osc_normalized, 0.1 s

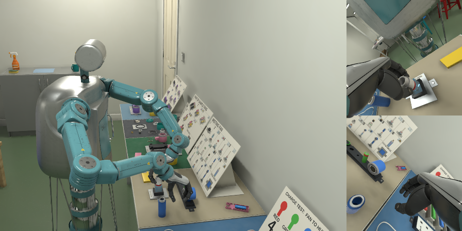R 482 -301 133, 0 0 -100, 97 26 0, 28, tips 16 25 124, 24 68 125, 6 68 125. L 389 -69 83, -1 0 -100, 92 40 -1, 26, tips 14 -26 124, 24 -67 125, 6 -67 125. Base. Camera 440 -1494 920, 1 94 -34, 100 0 2

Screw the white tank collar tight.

[0.000, 0.000, 0.000, 0.000, 0.000, 0.000, 0.41, 0.000, 0.000, 0.000, 0.000, 0.000, 0.000, 0.000, 0.000, 0.000, 0.002, -0.002, 0.000, -0.001, 0.006, 0.026, 0.45, -0.006, 0.008, 0.000, -0.005, -0.007, 0.000, 0.000, -0.007, 0.000, 0.000, 0.000, 0.000]
